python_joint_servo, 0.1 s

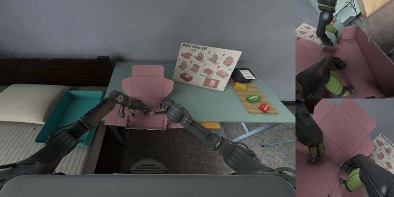R joints 21 29 -50 113 -1 -74 53, 458 -102 837, 15 1 -99, 99 7 15, 28, tips 15 26 124, 21 68 126, 4 68 125, -12 69 122, -28 71 109. L joints 32 25 -47 87 65 -65 -45, 447 57 797, 1 0 -100, -18 98 -1, 65, tips 16 -8 124, 21 -87 125, 4 -88 125, -13 -90 122, -27 -89 109. Torso joints 471. Base. Head 0 53. Camera 94 -1 1432, 61 0 -79, 0 -100 0
right.servo_j([0.362, 0.498, -0.870, 1.972, -0.017, -1.285, 0.920])
right.gripper.move(0.028)
right.move_thumb(0.015, 0.026, 0.124)
right.move_index(0.021, 0.068, 0.126)
right.move_middle(0.004, 0.068, 0.125)
right.move_ring(-0.012, 0.069, 0.122)
right.move_little(-0.028, 0.071, 0.109)
left.servo_j([0.564, 0.443, -0.823, 1.521, 1.131, -1.136, -0.786])
left.gripper.move(0.065)
left.move_thumb(0.016, -0.008, 0.124)
left.move_index(0.021, -0.087, 0.125)
left.move_middle(0.004, -0.088, 0.125)
left.move_ring(-0.013, -0.090, 0.122)
left.move_little(-0.027, -0.089, 0.109)
torso.move(0.471)
base.move(0.000, 0.000, 0.000)
head.move(0.001, 0.918)

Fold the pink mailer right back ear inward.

right.servo_j([0.419, 0.432, -0.902, 1.864, -0.005, -1.254, 0.906])
right.move_index(0.021, 0.068, 0.125)
right.move_middle(0.004, 0.069, 0.125)
left.servo_j([0.553, 0.441, -0.828, 1.498, 1.131, -1.125, -0.806])
left.gripper.move(0.068)
left.move_thumb(0.015, -0.006, 0.124)
left.move_index(0.021, -0.088, 0.125)
left.move_middle(0.004, -0.089, 0.125)
left.move_little(-0.028, -0.091, 0.108)
